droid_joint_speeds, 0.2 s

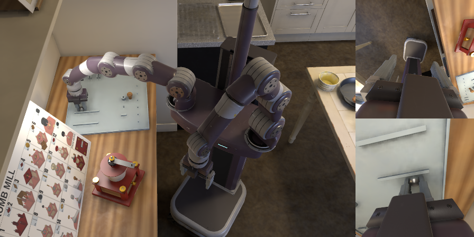R joints 75 74 13 41 0 51 -113, 204 -720 22, 0 0 -100, 62 -78 0, 25. L joints -25 7 16 117 0 40 24, 346 56 254, 0 0 -100, 0 -100 0, 94. Torso joints 798. Base. Camera 847 290 1292, -53 -33 -78, -54 84 0

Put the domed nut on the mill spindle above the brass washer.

[0.00, -0.09, 0.03, 0.07, 0.00, 0.00, 0.00, 0.79, 0.00, 0.00, 0.00, 0.00, 0.00, 0.00, -0.01, 0.00, 0.000, 0.000, 0.000, 0.00]
